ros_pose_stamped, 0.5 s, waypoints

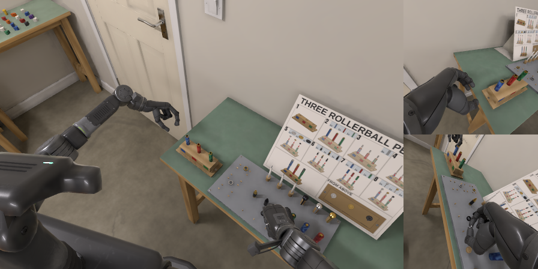R 332 -340 29, 10 4 -99, 92 39 11, 0, tips 17 35 106, 19 53 108, 7 44 70, -10 40 63, -21 40 57. L 614 88 59, -37 -56 -74, -84 54 1, 30, tips 15 -25 124, 23 -69 125, 6 -69 125, -10 -40 66, -21 -39 60. Base. Camera 17 -259 868, 57 21 -79, 29 -96 -5
right_pose: {position: {x: 0.3320, y: -0.3401, z: 0.0285}, orientation: {x: 0.552, y: 0.832, z: 0.046, w: 0.030}}
right_gripper: {position: 0.0000}
right_thumb: {thumb_x: 0.0174, thumb_y: 0.0349, thumb_z: 0.1059}
right_index: {index_x: 0.0188, index_y: 0.0534, index_z: 0.1084}
right_middle: {middle_x: 0.0065, middle_y: 0.0438, middle_z: 0.0702}
right_ring: {ring_x: -0.0096, ring_y: 0.0403, ring_z: 0.0629}
right_little: {little_x: -0.0214, little_y: 0.0395, little_z: 0.0570}
left_pose: {position: {x: 0.6140, y: 0.0883, z: 0.0591}, orientation: {x: 0.446, y: -0.820, z: 0.168, w: 0.316}}
left_gripper: {position: 0.0298}
left_thumb: {thumb_x: 0.0150, thumb_y: -0.0245, thumb_z: 0.1239}
left_index: {index_x: 0.0233, index_y: -0.0693, index_z: 0.1251}
left_middle: {middle_x: 0.0058, middle_y: -0.0694, middle_z: 0.1248}
left_ring: {ring_x: -0.0099, ring_y: -0.0402, ring_z: 0.0664}
left_little: {little_x: -0.0210, little_y: -0.0393, little_z: 0.0599}
base: {forward: 0.0000, left: 0.0000, turn_left: 0.000}

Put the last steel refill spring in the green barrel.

right_pose: {position: {x: 0.3867, y: -0.2720, z: 0.0743}, orientation: {x: 0.553, y: 0.833, z: 0.004, w: 0.003}}
right_gripper: {position: 0.0005}
right_thumb: {thumb_x: 0.0175, thumb_y: 0.0361, thumb_z: 0.1053}
right_index: {index_x: 0.0190, index_y: 0.0518, index_z: 0.1077}
right_middle: {middle_x: 0.0065, middle_y: 0.0439, middle_z: 0.0702}
right_ring: {ring_x: -0.0097, ring_y: 0.0404, ring_z: 0.0635}
right_little: {little_x: -0.0206, little_y: 0.0395, little_z: 0.0571}
left_pose: {position: {x: 0.6139, y: 0.0888, z: 0.0591}, orientation: {x: 0.446, y: -0.820, z: 0.168, w: 0.316}}
left_gripper: {position: 0.0302}
left_thumb: {thumb_x: 0.0152, thumb_y: -0.0243, thumb_z: 0.1239}
left_index: {index_x: 0.0235, index_y: -0.0693, index_z: 0.1250}
left_middle: {middle_x: 0.0058, middle_y: -0.0695, middle_z: 0.1249}
left_ring: {ring_x: -0.0099, ring_y: -0.0402, ring_z: 0.0665}
left_little: {little_x: -0.0216, little_y: -0.0393, little_z: 0.0601}
base: {forward: -0.0001, left: -0.0001, turn_left: 0.000}
